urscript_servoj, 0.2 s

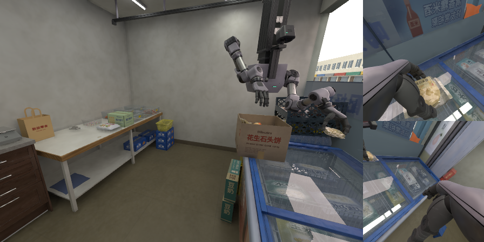R joints -30 146 128 36 -22 114, 515 -282 505, 0 0 -100, 100 0 0, 96, tips 15 -12 123, 26 105 124, 5 106 125, -16 106 122, -40 102 103. L joints 39 -17 81 143 90 -113, 673 78 375, 27 -24 -93, -46 -88 9, 77, tips 15 -1 125, 25 -91 126, 5 -95 126, -15 -94 121, -37 -90 109. Torso joints 710. Base. Camera 1469 -803 651, -96 0 -27, 0 100 1
servoj([-0.5154, 2.5491, 2.2380, 0.6349, -0.3907, 1.9893]) # right
rq_move(0) # right
set_thumb([0.015, -0.012, 0.123]) # right
set_index([0.026, 0.105, 0.124]) # right
set_middle([0.005, 0.106, 0.125]) # right
set_ring([-0.016, 0.106, 0.122]) # right
set_little([-0.040, 0.102, 0.103]) # right
servoj([0.6870, -0.3009, 1.4151, 2.4997, 1.5717, -1.9649]) # left
rq_move(51) # left
set_thumb([0.015, -0.001, 0.125]) # left
set_index([0.025, -0.091, 0.126]) # left
set_middle([0.005, -0.095, 0.126]) # left
set_ring([-0.015, -0.094, 0.121]) # left
set_little([-0.037, -0.090, 0.109]) # left
set_torso([0.710])
set_base([0.000, 0.000, 0.0000])

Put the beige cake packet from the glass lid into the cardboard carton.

servoj([-0.5144, 2.5411, 2.2400, 0.6298, -0.3939, 1.9883]) # right
servoj([0.6863, -0.3031, 1.4141, 2.4956, 1.5711, -1.9642]) # left
rq_move(90) # left
set_thumb([0.015, -0.022, 0.125]) # left
set_index([0.026, -0.086, 0.127]) # left
set_middle([0.005, -0.085, 0.125]) # left
set_ring([-0.017, -0.093, 0.121]) # left
set_little([-0.035, -0.087, 0.110]) # left
set_base([-0.032, -0.046, 0.0989])
